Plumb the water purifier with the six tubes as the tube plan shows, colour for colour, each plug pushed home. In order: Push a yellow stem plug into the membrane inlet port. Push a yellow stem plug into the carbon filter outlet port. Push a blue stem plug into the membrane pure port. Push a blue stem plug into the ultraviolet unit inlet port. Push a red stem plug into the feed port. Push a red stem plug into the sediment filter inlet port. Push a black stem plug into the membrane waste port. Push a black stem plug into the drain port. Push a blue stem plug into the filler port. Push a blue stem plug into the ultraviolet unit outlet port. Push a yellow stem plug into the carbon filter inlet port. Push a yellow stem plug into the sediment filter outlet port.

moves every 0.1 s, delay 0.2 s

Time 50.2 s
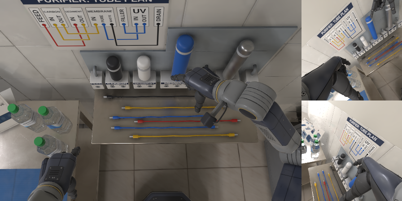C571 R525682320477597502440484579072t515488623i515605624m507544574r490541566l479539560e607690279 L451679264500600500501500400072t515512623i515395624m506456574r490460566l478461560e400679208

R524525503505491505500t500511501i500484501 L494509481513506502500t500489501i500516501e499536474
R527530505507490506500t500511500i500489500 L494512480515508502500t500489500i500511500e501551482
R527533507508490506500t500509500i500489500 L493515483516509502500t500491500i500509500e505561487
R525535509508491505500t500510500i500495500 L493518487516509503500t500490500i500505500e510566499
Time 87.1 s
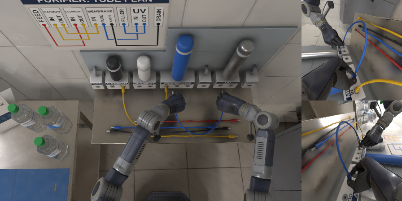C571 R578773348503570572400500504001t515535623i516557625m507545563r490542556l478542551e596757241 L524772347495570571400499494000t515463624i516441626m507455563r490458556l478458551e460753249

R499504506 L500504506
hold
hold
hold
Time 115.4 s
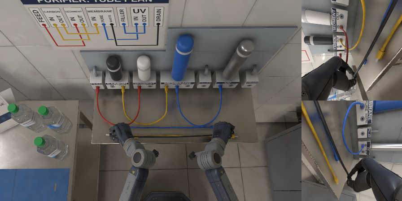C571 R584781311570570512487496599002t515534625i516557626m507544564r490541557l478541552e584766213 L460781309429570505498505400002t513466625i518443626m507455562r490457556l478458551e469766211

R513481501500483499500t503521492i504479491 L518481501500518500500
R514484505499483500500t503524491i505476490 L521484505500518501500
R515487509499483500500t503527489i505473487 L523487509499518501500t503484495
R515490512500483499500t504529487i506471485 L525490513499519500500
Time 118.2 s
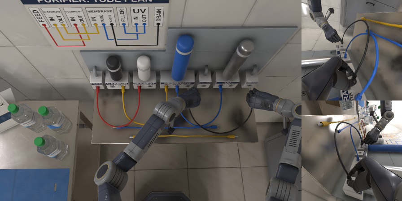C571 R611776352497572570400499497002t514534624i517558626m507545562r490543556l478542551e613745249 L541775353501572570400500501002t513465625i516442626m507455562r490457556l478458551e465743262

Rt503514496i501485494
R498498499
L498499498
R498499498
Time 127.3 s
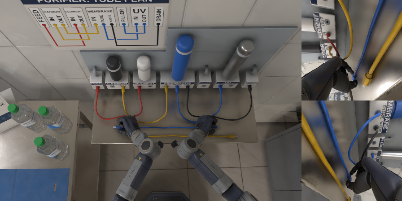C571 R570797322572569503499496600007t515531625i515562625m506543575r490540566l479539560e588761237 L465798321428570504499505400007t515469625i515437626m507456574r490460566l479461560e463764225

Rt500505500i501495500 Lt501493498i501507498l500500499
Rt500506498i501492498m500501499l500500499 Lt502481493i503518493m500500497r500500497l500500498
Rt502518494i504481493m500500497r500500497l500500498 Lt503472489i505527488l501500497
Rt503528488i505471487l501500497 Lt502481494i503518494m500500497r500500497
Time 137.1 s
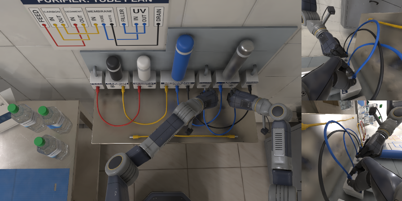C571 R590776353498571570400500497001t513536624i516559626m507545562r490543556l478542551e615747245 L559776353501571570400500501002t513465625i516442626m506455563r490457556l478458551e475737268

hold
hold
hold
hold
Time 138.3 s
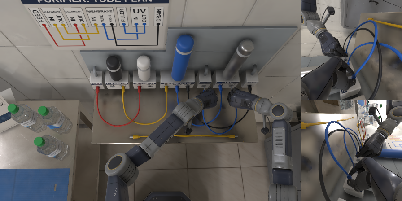C571 R591776354498571570400500497001t513536625i517559626m507545562r490543556l478542551e615746246 L559776353501571570400500501001t511464625i516442626m506455563r490457556l478458551e475737268

hold
hold
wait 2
R498499498
R497499498t504515495i501486495 L498499498
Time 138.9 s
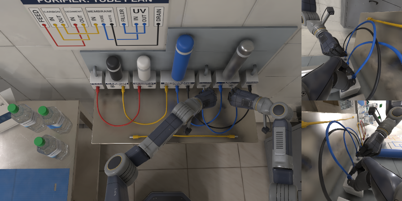C571 R591776354498571570400500497001t513536625i517559626m507545562r490543556l478542551e615746246 L558776353501571570400500501001t511464625i516442626m506455563r490457556l478458551e474737268

hold
hold
hold
hold
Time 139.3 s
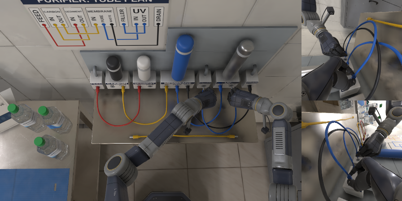C571 R591776354498571570400500497001t513535625i516559626m507545562r490543556l478542551e615746246 L558776353501571570400500501001t511464625i516442626m506455563r490457556l478458551e474737268

hold
hold
R498499500 L499498501
R497499502 L500498503
R497499504 L500499504
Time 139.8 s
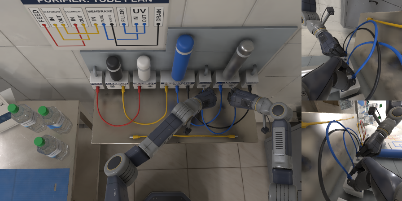C571 R591776354498571570400500497002t514535625i516559626m507545562r490543556l478542551e615746246 L558776353501571570400500501001t511464625i516442626m506455563r490457556l478458551e474737268

R498500504 L500499504
R498499504499501500500 L501498503498500500500
R498498503 L502498502497499500500
R498498503499501500500 L501497503498499500500t502482494i503517494
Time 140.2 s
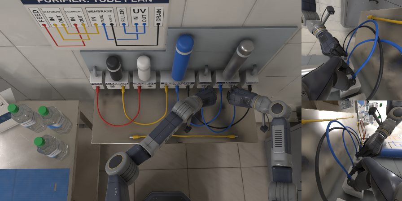C571 R590776356498571570400500497002t514535625i516559626m507545562r490543556l478542551e615745248 L558776356501571570400500501001t511464625i516442626m506455563r490457556l478458551e475736269

R498498504498502500500 L500497504498499500500t502479492i504520492
Rt501518494i503483494 Lt501476491i504522491
Rt501521492i503480492 Lt502474489i504525489
Rt501524491i504478491 L500500501t502472488i502527487
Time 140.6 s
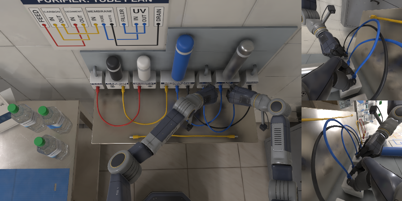C571 R590775357499573568400500499002t515535625i516559626m507545562r490543556l478542551e615744250 L559775357499574567400500499001t512465625i517442626m506455563r490457556l478458551e478733271

Rt502526489i505475489 Lt504469486i503530485
Rt502528488i505473487
Rt503530487i506471486 Lt505470487
hold
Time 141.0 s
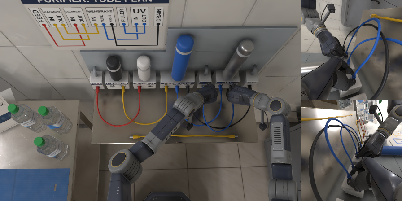C571 R590776357499574568400500499001t514536625i516558626m507545562r490543556l478542551e615744250 L559776357499574567400500499000t511464624i517442626m506455563r490457556l478458551e478733271

Ri505472486
hold
hold
hold
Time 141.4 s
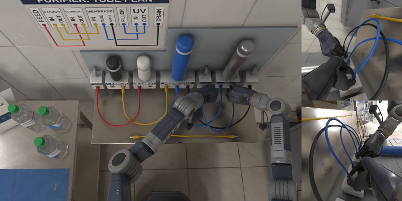C571 R590775357499574568400500499001t514536625i516558626m507545562r490543556l478542551e615744250 L559776357499574567400500499000t511464624i517442626m506455563r490457556l478458551e478733271

R500499504t503533484i506468483 L499499504t506466484i505533483
R500499509t504536482i507466481 L499499508t507463481i506535480
R501499511t504536481i507465480 L498499511i506536480
R501500513 L498500514i506536479
R502500514t503536482 L497500515
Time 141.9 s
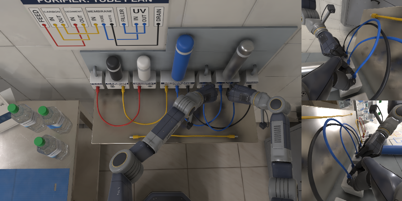C571 R590775359499574567400500499000t515536624i516558626m507545562r490543556l478542551e614742252 L559775358499575566400500499000t512463624i517442626m506455563r490457556l478458551e479732271

R502500514 L497500513
Rt505535482 L496500512t507463481
hold
hold
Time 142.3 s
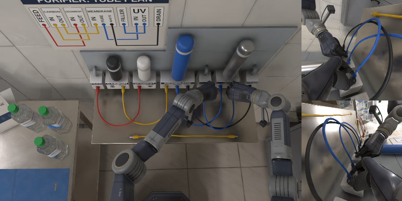C571 R590775360499574567400500498000t515537624i517558626m507545562r490543556l478542551e614740255 L559776360500575566400500500000t513463624i517442626m506455563r490457556l478458551e482731272

L496500511
hold
hold
R501500505 L497500506
R500500500t502528488i504472487 L498499501t504472488i504529486
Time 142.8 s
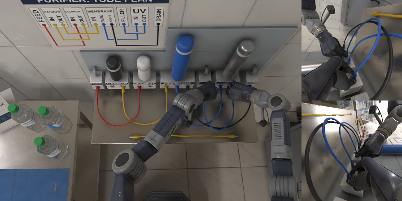C571 R590775360499574567400500498000t517537624i517559626m507545562r490543556l478542551e614740255 L559775360500575566400500500000t514463624i517441626m506455563r490457556l478458551e482730272

R500500498t501510497i501490497 L499499499t502490497i501511497e493500500
R499499497t501499500i500501500 L499499497t501501500i500499500
Rt501498500i500502500 Lt501502500i500498500
Rt501497500i500503500 Lt501503500i500497500
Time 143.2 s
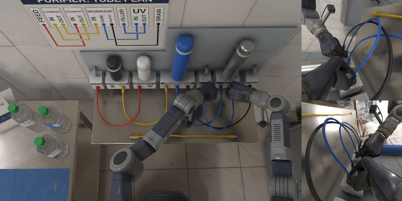C571 R590775360499574568400500499001t516536625i517559626m507545562r490543556l478542551e614742253 L559775359499575567400500499001t513464625i517441627m506455563r490457556l478458551e480731272

Rt501497500i500504500 L499498498t501504500i500497500
R499497497t500494499i499505499m500499505r500498504l500499504 L498496497t501507500i499494499m500501505r500502504l500501504
R499490493500501500500t499496499i499503499m500499506r500499503l500499503 L494490493500498500500t501505500i499497499m500501504r500501503l500501503
R498485488500503500500t499497500m500500506r500498507l501498506e507503491 L488485488500496500500t501503500m500501508r500502507l501502506
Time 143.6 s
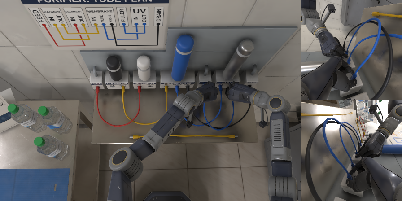C571 R590775360499573568400500499006t517533625i517562626m507545562r490543556l478542551e614742252 L559775359499574567400500499006t514467625i517438627m506455563r490457556l478458551e479731272

R498486482501508500500t499499500m500501504r500499504l500500503 L473487483500492500500i499501500m500500504r500500504l500500503
R498490478501512500500i499499500m499501504l500500503 L459491479500487500500m500499504r500500504l500500503
R497494475500515500500m500500502r500500502l500500502 L453494477501484500500m500500502r500500502l500500502
R497497474500516500500m500500502r500500502 L452497476501483500500m500500502r500500502
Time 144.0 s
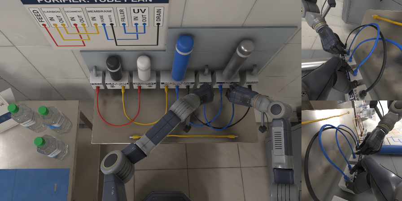C571 R590770354505573568400500508012t516528624i516565625m507545569r490540562l478540556e616745247 L551770354493574567400500490011t515472625i516435626m506456570r490459563l478460556e471735270

R497499473501516500500m500500502r500500502 L453499475501482500500t500499500m500500502
R498499473501517499500r500500502l501500501 L454499475501481501500m500500502r500500502l501500501
R498499472501518499500r500500502 L455500474500481501500m500500502r500501501
R498499471501518500500m500499501 L457500474500481501500r500501501
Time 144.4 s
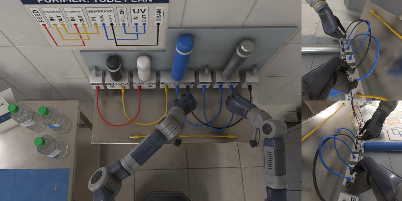C571 R590769343521572566405499531011t516528624i515565625m506545572r490540564l478540558e612755233 L530769343477573564406501465011t515471625i515435626m506456572r490459565l478460558e459747257

R497500471501518500500l500499501 L460500474501480501500m500500501l500501501
R498500472500518500500m500499501 L463501474501480501500
R498500472500518500500 L466501474500481501500
R499500471501518499500 L468501474500481501500
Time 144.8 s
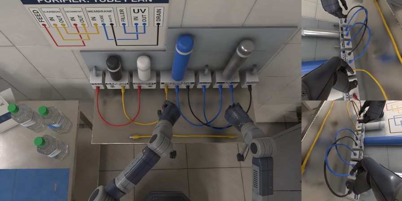C571 R589769330538572558417499556011t516528624i515565625m506544573r490540566l479539559e600763220 L511769332459572556420502440010t515471625i515435626m506456574r490460566l479461559e457757242

R499499471501518499500 L471501474501480501500
R499499472500518500500 L475501474501480501500e507507481
R499502472500518500500 L478503475500481501500
R499505473500518499500 L480506476500481501500
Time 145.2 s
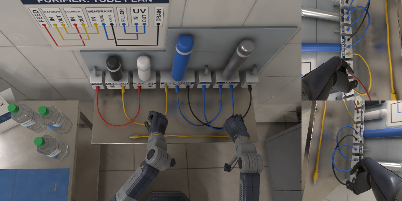C571 R590769317553571547435498576011t516528624i515565625m506544574r490540566l478539560e585767208 L497769320445572543441503419010t515471625i515435626m506456574r490460566l479461560e460763228

R499510476500518499500 L484511478500481501500
R499516480501518499500e476494479 L487516481500481501500
R499522487501518500500e483495487 L489522488500481501500
R500525494500518500500e496499498 L491526495501481501500
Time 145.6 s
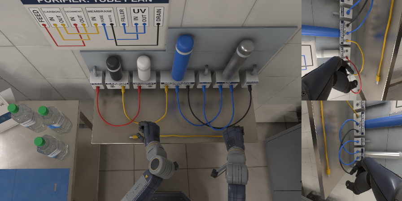C571 R590772306563571531458497591011t516528624i515565625m506544574r490540566l478539560e573766198 L488772310435572526466503406010t515471625i515435626m506456574r490460566l479461560e464765221

R500527500500518500500 L494528500501481501500
R500527504501517500500 L496527502501482501500
R500523508501514500500 L498523503500485500500
R500519511501510500500 L500519502500490500500
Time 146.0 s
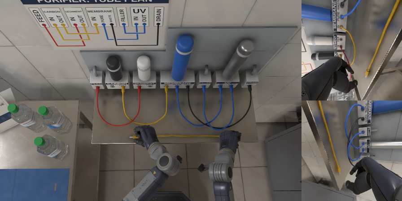C571 R589784304569571513484497599011t516528624i515565625m506544574r490540566l478539560e570765196 L485784308429570507494504400010t515471625i515435626m506456574r490460566l479461560e465765223

R501513512 L500513502500495500500
R500507511500502500500 L500508502
R499503506
hold
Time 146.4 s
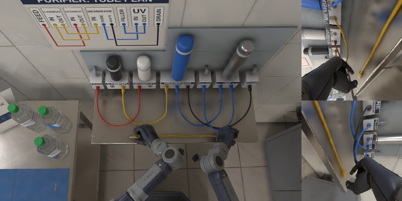C571 R590791309571570506496496600011t516528624i515565625m506544574r490540566l478539560e585766208 L484791309429570498507504400010t515471625i515435626m506456574r490460566l479461560e466763230

R500499499
hold
hold
hold
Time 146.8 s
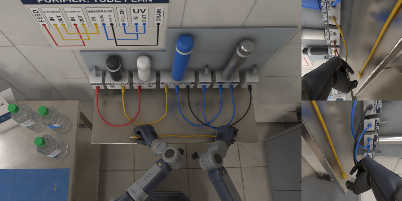C571 R590792310571570505497496600011t516528624i515564625m506544574r490540566l478539560e589766212 L484791309429570498507504400010t515471625i515435626m506456574r490460566l479461560e466763230

L500500500
R501500500
L501500499
R501499499
hold
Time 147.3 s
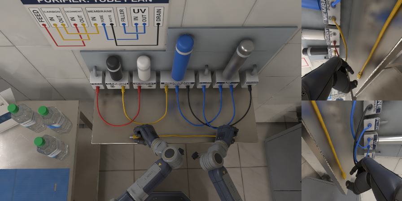C571 R590792310571570505497496600011t516528624i515564625m506544574r490540566l478539560e589766212 L484792309429570498507504400010t515471625i515435626m506456574r490460566l479461560e466763230

hold
R499505500i500501501 L499504501
R499510502 L499509503
R500511502 L499511502
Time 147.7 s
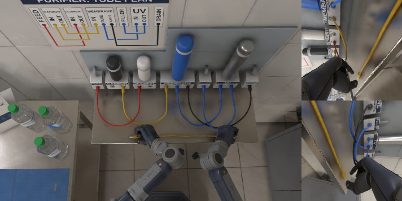C571 R590792310571570505497496600011t516528624i515564625m506544574r490540566l478539560e589766212 L485792309429570498507504400010t515471625i515435626m506456574r490460566l479461560e466763230

R500510500i500499499 L500510500
R500507499i500499499 L500507499
R500505499 L500504499
R500502499 L500502499
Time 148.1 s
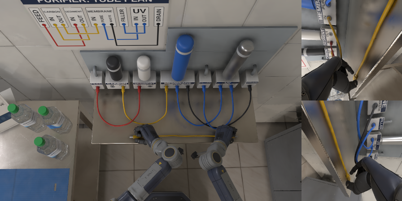C571 R590796311571570505497496600011t516528624i515565626m506544574r490540566l478539560e590766212 L484796310429570498507504400010t515471625i515435626m506456574r490460566l479461560e466763231

hold
hold
Rt500503500i500497500 Lt500495500i500506500
Rt500504500i500496500 Lt500494500i500507500
L500500499i500507500
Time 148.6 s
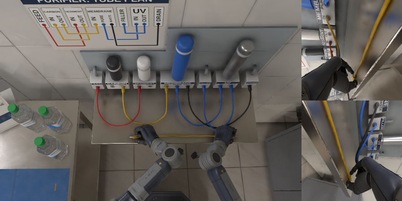C571 R590798311571570505497496600010t515529624i515564625m506544574r490540566l478539560e590766212 L484798310429570498507504400010t515471625i515435626m506456574r490460566l479461560e466763230

R500500499t500503500i500496500 Lt500495500i501507500
Rt500503500i500496500 Lt501494498i501508497
Rt500503500i500496500 Lt502483494i503518493m500500497r500500498l500499498
Rt501500500i500499500 Lt504473488i506527486r500500497l501500497
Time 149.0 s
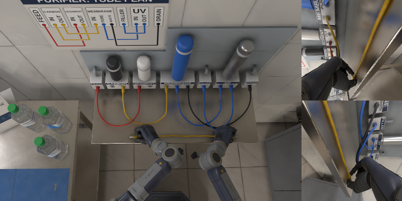C571 R590798311571570505497496600004t515532624i516560625m506544574r490540566l478539560e590766212 L485798310429570498507504400003t514467625i515441627m506456574r490460566l479461560e466763230

Rt502511497i502488496m500500499r500500499l500500499 Lt504471487i506527486m500500497l501499497
Rt503521492i504478491m500500497r500500497l501500497 Lt504471487i506528486m500500497r500500497l501499497
Rt504528488i506472486 Lm500500497r500500497
Ri505473487m500500497r500500497l501501497 Lt504472488m500500497l500500498
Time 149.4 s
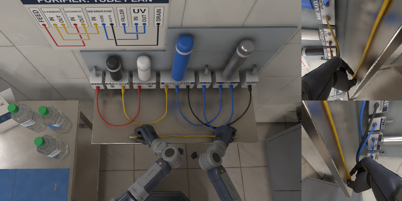C571 R590798311571570505497496600002t515534624i516558625m506544573r490540566l478539559e590766212 L484798310429570498507504400001t515465624i516443626m506456571r490460563l479461557e466763230

Rt503524491i505476489m500500497r500500497l501501497 Lm500500497r500500497l500500498
Rt502515495i503484494m500500497
Rt502512497i502487496m500500497r500500497l500500498 Lm500500497r500499497l500499498
Rm500500497r500500497l500500498
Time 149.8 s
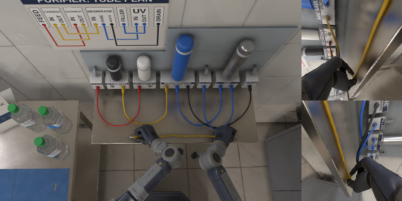C571 R590798311571570505497496600001t514534624i516557625m507544570r490540562l479540555e589766212 L484798310429570498507504400001t515465624i516443626m506456567r490460560l479460554e466763230

R500497499t502513496m500500497l500500498 L500497499m500500497r500499498l500499498
R500485497t502514496i503486495m500500497r500501497l500501498e504499502 L500485499
R500472495500499500500e504499502 L499471498
R498464491500497500500i502486495m500500497l500501499 L497464496500503500500m500499498r499499499
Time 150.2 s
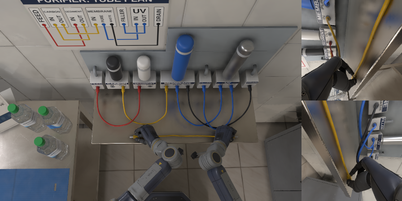C571 R590797311571570505497496600002t515534624i516557626m507544566r490540559l479540553e590766212 L484797310429570498507504400001t515465624i516443626m507456565r490459557l478459552e466763230

R495463487500494500500 L494463495499506501500
R491468488500489500500t502516495i502484494m500501498r499501499l500501499 L492469495498511502500e492502490
R488475492499485499500t502519494i503482493 L490476496498516502500
R484479497499483499500t502517495i503484494 L488479498498518502500
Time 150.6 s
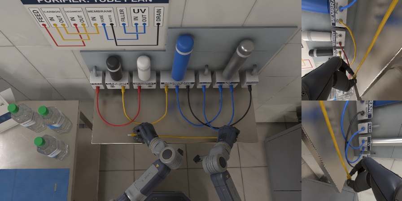C571 R588782307570571510489496599002t515534624i516557626m507544563r490541557l478541551e587766209 L483782309429570502500503400001t515465624i516443626m507455563r490458556l478459551e465763230

R482481501500482499500t502514496i502486495r500502499 L487481501497518502500
R480484505500482500500 L487484505497518503500
R477487510500483500500 L487487509498518503500
R475491514500483500500 L487490513498519502500
